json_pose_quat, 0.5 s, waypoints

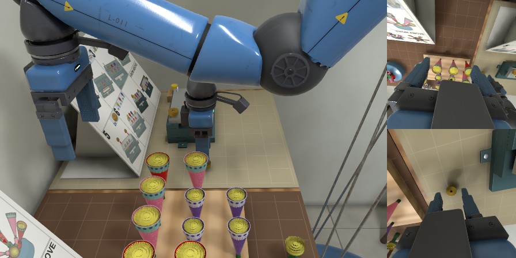R 431 -52 832, 0 0 -100, 4 -100 0, 45. L 595 187 1040, 0 0 -100, 0 -100 0, 94. Base. Camera 343 629 1343, 13 -83 -55, -99 -12 -5
{"right": {"position": [0.431, -0.052, 0.832], "rotation": [0.001, 1.000, 0.020, 0.000], "gripper": 0.045}, "left": {"position": [0.595, 0.187, 1.040], "rotation": [0.000, -1.000, 0.000, 0.000], "gripper": 0.094}, "base": [0.000, 0.000, 0.000]}

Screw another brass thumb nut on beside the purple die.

{"right": {"position": [0.430, -0.051, 0.822], "rotation": [0.001, 0.998, 0.064, 0.000]}, "left": {"position": [0.595, 0.187, 1.039]}}
